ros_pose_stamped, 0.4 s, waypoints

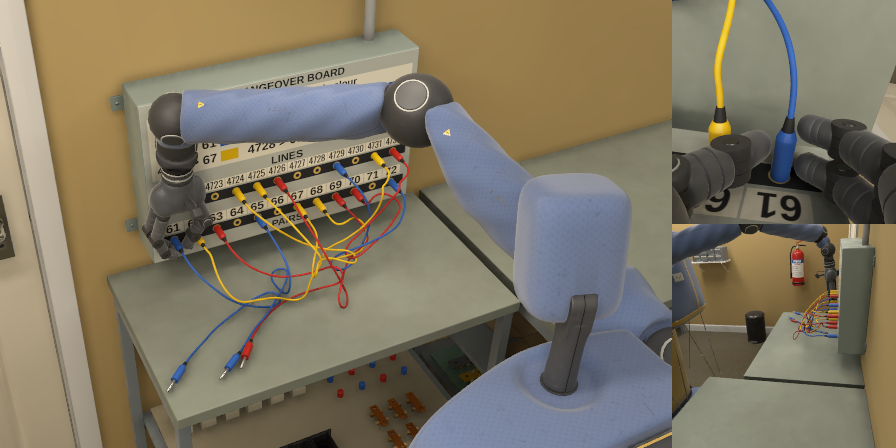R 966 147 132, 13 1 -99, -7 100 0, 17, tips 0 -21 176, 15 19 178, -15 19 177. Base. Camera -484 616 1312, 69 -40 -60, -48 -88 3
pose: {position: {x: 0.9659, y: 0.1466, z: 0.1319}, orientation: {x: -0.033, y: 0.997, z: 0.001, w: 0.067}}
gripper: {position: 0.0171}
thumb: {thumb_x: 0.0000, thumb_y: -0.0207, thumb_z: 0.1763}
index: {index_x: 0.0152, index_y: 0.0188, index_z: 0.1776}
middle: {middle_x: -0.0152, middle_y: 0.0191, middle_z: 0.1775}
base: {forward: 0.0000, left: 0.0000, turn_left: 0.000}

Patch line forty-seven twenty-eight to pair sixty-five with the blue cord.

pose: {position: {x: 0.9590, y: 0.1473, z: 0.1451}, orientation: {x: -0.037, y: 0.997, z: 0.002, w: 0.066}}
gripper: {position: 0.0218}
thumb: {thumb_x: 0.0000, thumb_y: -0.0235, thumb_z: 0.1771}
index: {index_x: 0.0152, index_y: 0.0217, index_z: 0.1781}
middle: {middle_x: -0.0152, middle_y: 0.0213, middle_z: 0.1778}
base: {forward: -0.0003, left: -0.0001, turn_left: 0.000}
